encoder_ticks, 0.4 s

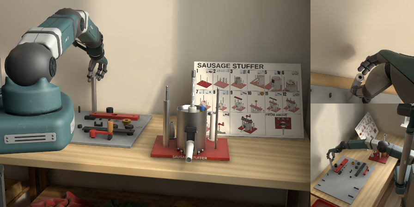R joints -74 71 38 29 34, 254 801 1022, -28 25 -93, 67 74 0, 39, tips 15 20 124, 24 74 125, 7 74 125. Torso joints 730. Base. Camera 149 -1077 1391, 19 95 -25, 98 -19 1
1204,2855,2481,2377,2437,39,15,20,124,24,74,125,7,74,125,730,0,0,2048

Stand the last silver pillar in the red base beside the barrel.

1203,2854,2482,2377,2437,27,15,27,124,24,67,125,7,68,125,730,0,0,2048
